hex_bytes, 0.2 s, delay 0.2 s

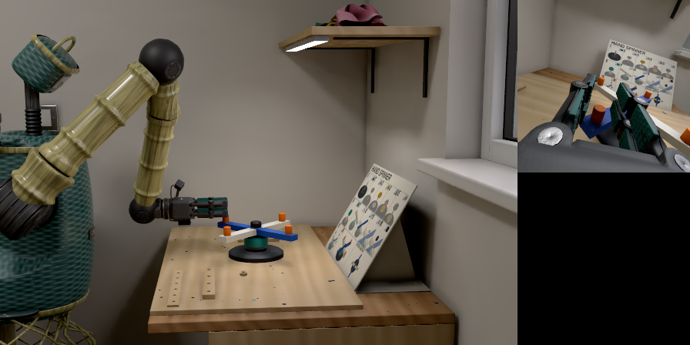R -113 380 1950, 100 -1 7, 7 0 -100, 34. Camera 519, 0 14 99, 100 1 0

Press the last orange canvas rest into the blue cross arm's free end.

9077FF6D97F456D7FB695
